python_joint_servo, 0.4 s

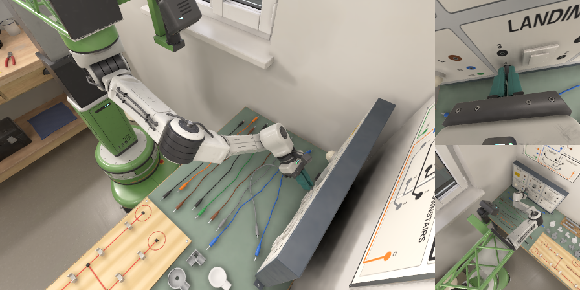R joints 10 89 -125 87 31 -59 -68, 1006 240 953, 76 -1 -65, -1 -100 0, 10. Torso joints 470. Base. Camera 994 -226 1691, -39 43 -81, 76 65 -2
arm.servo_j([0.181, 1.555, -2.188, 1.525, 0.540, -1.037, -1.182])
arm.gripper.move(0.010)
torso.move(0.470)
base.move(0.000, 0.000, 0.000)

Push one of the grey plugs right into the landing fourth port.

arm.servo_j([0.183, 1.556, -2.188, 1.530, 0.533, -1.041, -1.179])
arm.gripper.move(0.023)
